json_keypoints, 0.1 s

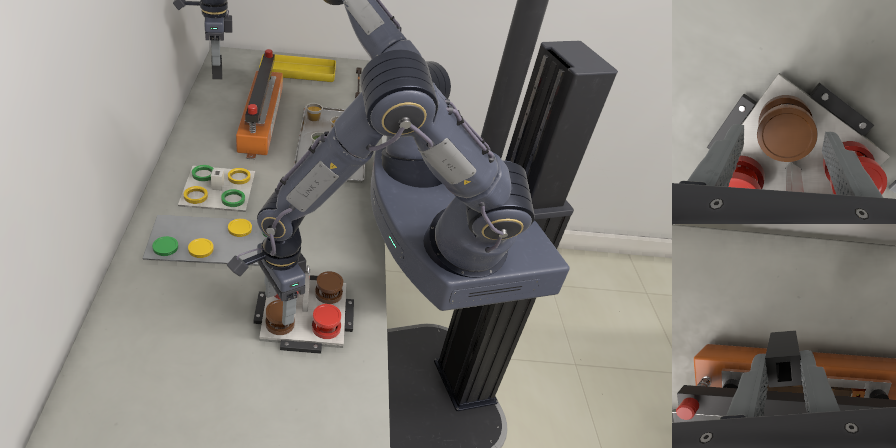R 468 -632 205, 1 0 -100, -11 -99 0, 26. L 432 153 76, 0 0 -100, 26 -97 0, 66. Base. Camera 587 934 962, -23 -73 -65, -97 24 8
{"right": {"points": [467.1, -632.0, 325.3, 470.5, -609.3, 205.2, 465.2, -655.3, 205.3]}, "left": {"points": [431.9, 152.5, 195.6, 443.4, 111.1, 75.5, 421.1, 194.6, 75.7]}, "base": [0.0, 0.0, 0.000]}

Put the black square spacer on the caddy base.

{"right": {"points": [460.1, -581.5, 334.4, 461.0, -562.6, 214.4, 460.3, -600.4, 214.4]}, "left": {"points": [436.2, 163.6, 201.5, 447.8, 122.1, 81.5, 425.4, 205.6, 81.6]}}
